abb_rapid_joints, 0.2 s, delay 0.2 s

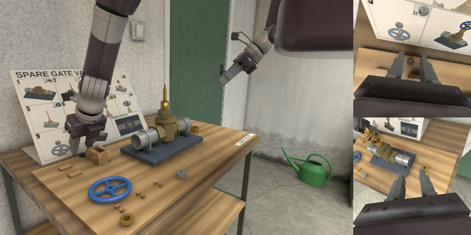R joints 26 -6 82 96 117 42 8, 390 -202 235, 61 36 -71, 52 -85 1, 35. L joints 4 80 20 53 140 3 37, 633 223 44, 50 0 -87, 1 -100 0, 38. Torso joints 873. Base. Camera 46 492 297, 60 -75 -26, -78 -63 2
T_ROB_R: MoveAbsJ [26.0,-5.5,82.2,96.3,116.6,41.6,8.2], vmax, fine, tool0;
T_ROB_R: g_MoveTo 34.5;
T_ROB_L: MoveAbsJ [4.3,80.1,19.6,53.1,139.9,3.4,36.8], vmax, fine, tool0;
T_ROB_L: g_MoveTo 37.8;
Set_torso [873.4];
Set_base [0.0,0.0,0.0];

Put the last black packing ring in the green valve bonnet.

T_ROB_L: MoveAbsJ [4.4,85.2,14.9,52.5,138.2,3.4,38.4], vmax, fine, tool0;
